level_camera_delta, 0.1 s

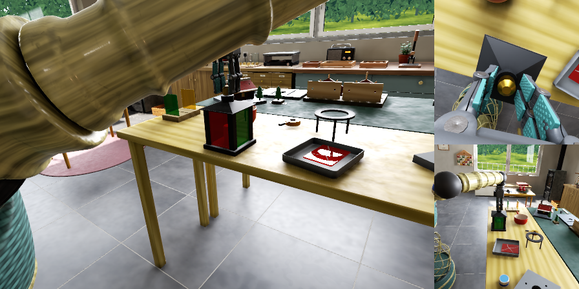R 20 139 784, 0 100 0, 81 0 -59, 41. Camera 334, -3 38 92, 100 7 0

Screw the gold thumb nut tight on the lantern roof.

R501499500500500500460
